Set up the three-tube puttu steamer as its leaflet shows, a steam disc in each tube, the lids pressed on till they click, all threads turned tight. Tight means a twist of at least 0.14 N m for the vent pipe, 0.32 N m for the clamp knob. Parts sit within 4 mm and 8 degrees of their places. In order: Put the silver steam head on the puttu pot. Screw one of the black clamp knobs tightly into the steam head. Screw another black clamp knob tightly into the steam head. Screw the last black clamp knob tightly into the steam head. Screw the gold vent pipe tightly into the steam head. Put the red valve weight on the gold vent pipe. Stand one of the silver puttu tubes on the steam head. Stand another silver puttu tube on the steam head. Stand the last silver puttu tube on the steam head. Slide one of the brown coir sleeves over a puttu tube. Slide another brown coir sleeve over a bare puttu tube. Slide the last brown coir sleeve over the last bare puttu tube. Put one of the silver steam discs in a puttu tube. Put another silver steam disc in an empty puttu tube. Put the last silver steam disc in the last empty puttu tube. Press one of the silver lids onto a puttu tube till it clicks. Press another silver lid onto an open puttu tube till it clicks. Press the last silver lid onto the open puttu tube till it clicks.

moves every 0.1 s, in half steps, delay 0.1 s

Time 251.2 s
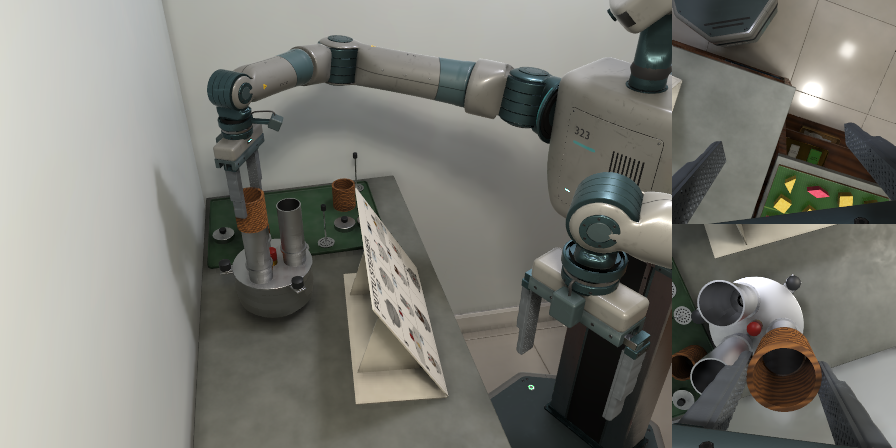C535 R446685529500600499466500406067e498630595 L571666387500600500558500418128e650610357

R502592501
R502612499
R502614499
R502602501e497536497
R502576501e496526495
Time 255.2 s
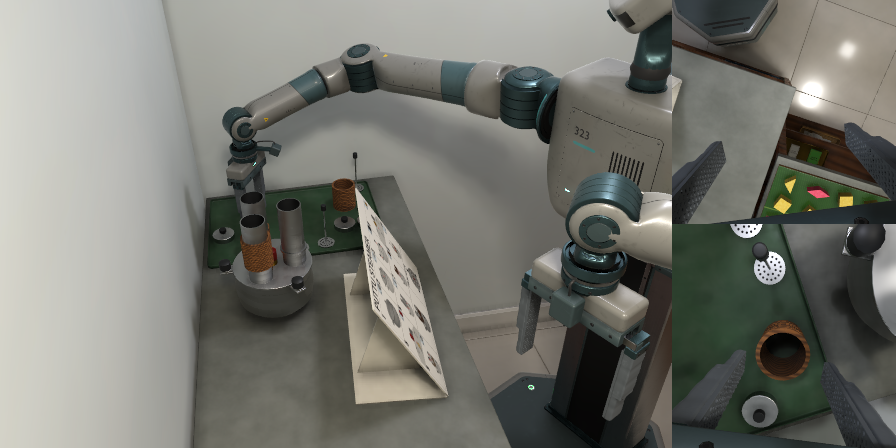C535 R435735591500600500466500406081e513645622 L571666387500600500558500418128e650610357

hold
hold
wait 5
R503496497
hold
hold
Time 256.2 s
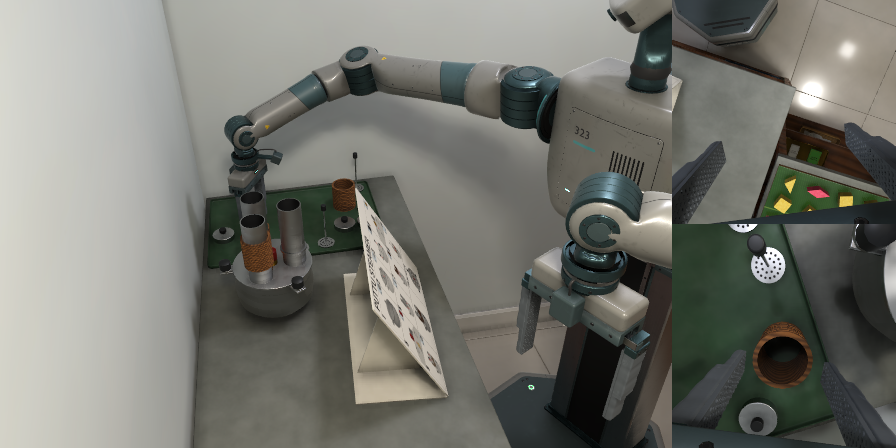C535 R435739591500600500466500406081e512647621 L571666387500600500558500418128e650610357

R502496499
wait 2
R502514501
R505532503
R506548505
R505552503
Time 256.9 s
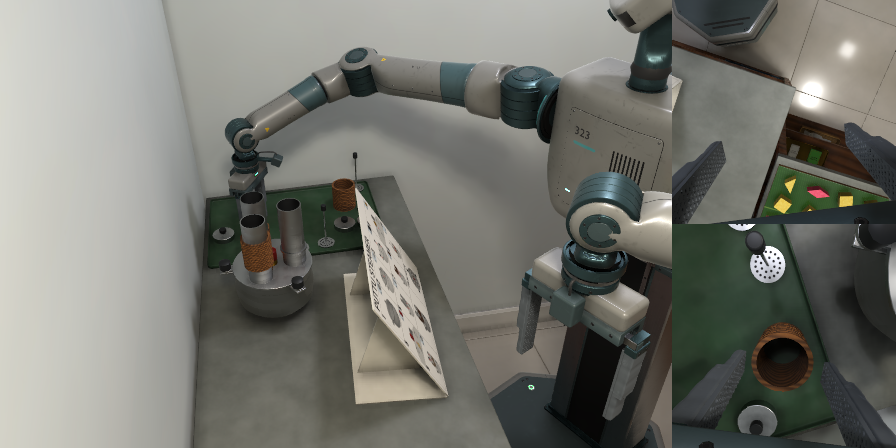C535 R435742591500600500466500406081e512647620 L571666387500600500558500418128e650610357

R502546501
R502536501
R502520501
hold
hold
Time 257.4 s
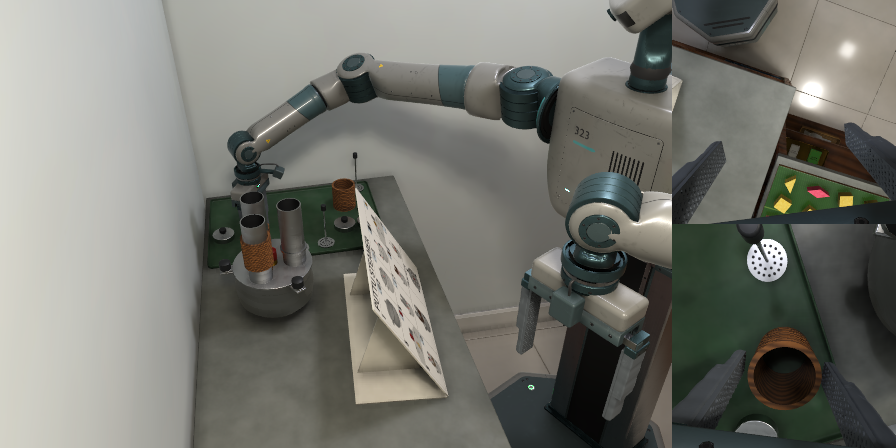C535 R435750592500600500466500406081e510650618 L571666387500600500558500418128e650610357

hold
R502498499500500500460
R502498499500500500460
R502498499500500500460
R504498499500500500490
R504494499500500500490
R504472499500500500490
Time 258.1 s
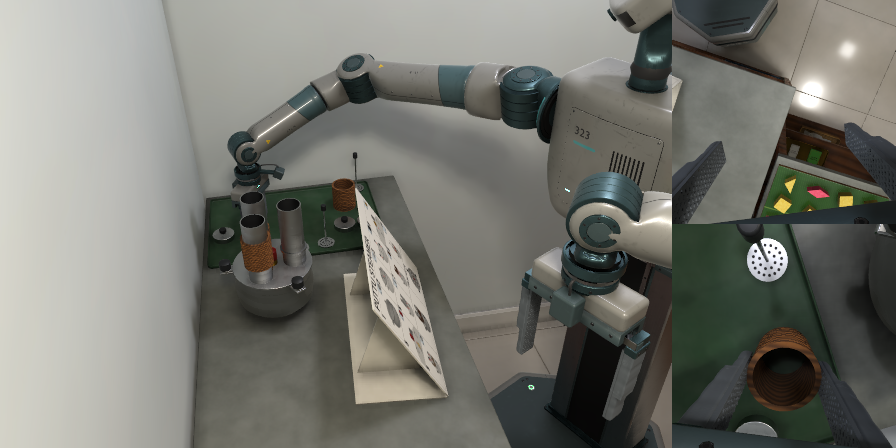C535 R435750592500600500466500406067e510651618 L571666387500600500558500418128e650610357

R502444499
R502404499499500498500
R504376501499500496500
R506356498498500494500
R506350498498500494500
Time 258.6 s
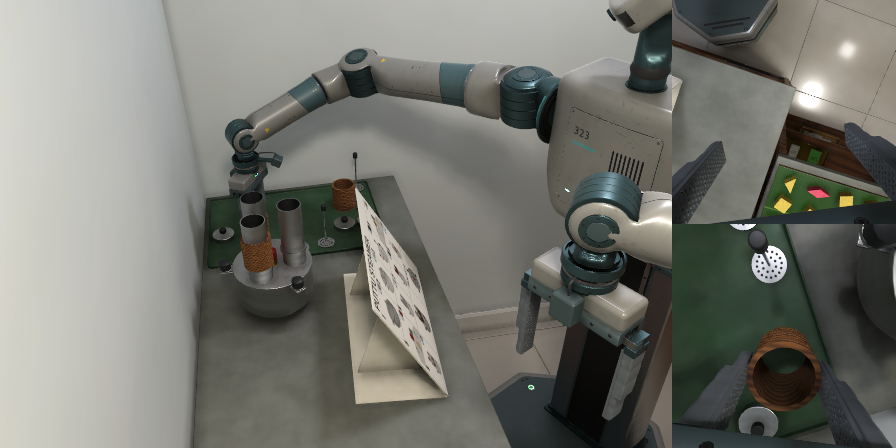C535 R435739592500600499466500406067e512647621 L571666387500600500558500418128e650610357

R509348495498500494500
R514348491498500494500e500460500 Le496502499
R526350482498500494500
R537356472498500494500
R557370455498500494500
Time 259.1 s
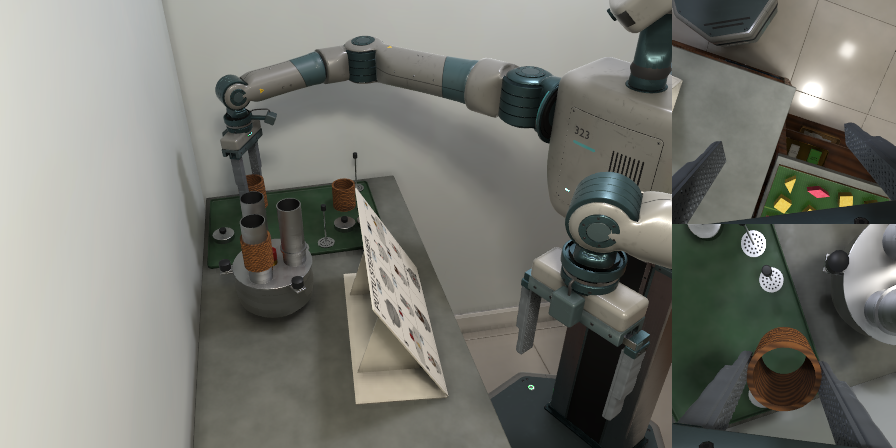C535 R437710591504600498466499406067e514640624 L570666387500600500558500418128e650610357

R572384440500500494500
R583402422500500492500
R586414406
R580422394498500492500
R569426385498500492500
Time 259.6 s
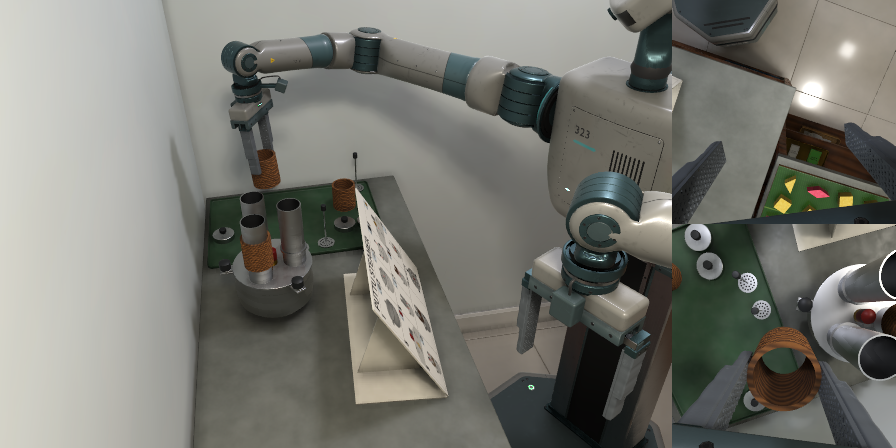C535 R449688579507600497466500406067e516636626 L571666387500600500558500418128e650610357

R554428375498500492500e460472445
R539436369498500492500e454468432
R528462372e456470432
R520492389496500495500
R514520424
